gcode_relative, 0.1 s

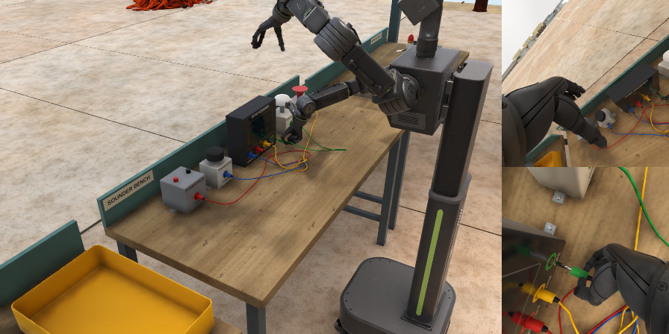R 601 -9 39, 40 71 -58, -5 -61 -79, 4, tips 16 27 90, 16 49 92, 5 38 53, -9 36 47, -18 35 42. L 528 212 535, 0 0 -100, -100 0 0, 81, tips 13 10 103, 18 -89 104, 3 -90 105, -11 -90 102, -24 -88 86. Base. Camera -290 1558 973, 49 -71 -50, -84 -55 -3

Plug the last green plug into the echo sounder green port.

T1 G91 G1 X2.3 Y0.0 Z-0.1 A0.1 B0.2 C0.1 S0.0
